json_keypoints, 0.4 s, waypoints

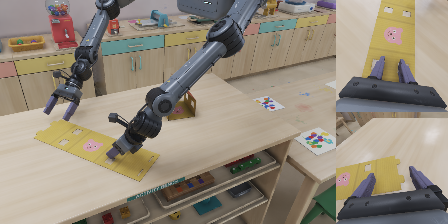R 745 -113 829, 76 31 -57, 35 -94 -3, 94. L 672 187 799, 22 -61 -76, -94 -35 0, 39. Base. Camera 1028 816 1419, -58 -61 -54, -73 68 3
{"right": {"points": [653.5, -149.2, 898.4, 724.8, -59.2, 831.5, 764.7, -165.9, 827.5]}, "left": {"points": [645.6, 260.2, 890.2, 644.5, 177.0, 798.7, 700.1, 197.5, 798.6]}, "base": [0.0, 0.0, 0.000]}

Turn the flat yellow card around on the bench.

{"right": {"points": [653.2, -148.5, 899.3, 724.4, -58.5, 832.4, 764.3, -165.2, 828.4]}, "left": {"points": [645.1, 259.8, 889.8, 638.0, 174.4, 798.3, 705.9, 199.5, 798.2]}, "base": [-0.1, 0.0, 0.000]}
